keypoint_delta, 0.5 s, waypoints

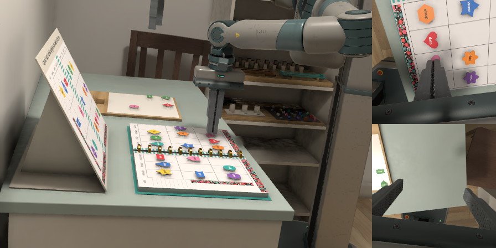R -83 247 2074, 0 100 0, 12 0 99, 128. L 122 440 1478, 0 100 0, -99 0 -14, 3. Base. Camera 478, 3 28 96, 99 -11 0

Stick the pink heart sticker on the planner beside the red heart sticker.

R500500500501500500501500500 L500512500496500499504500500 B500500500
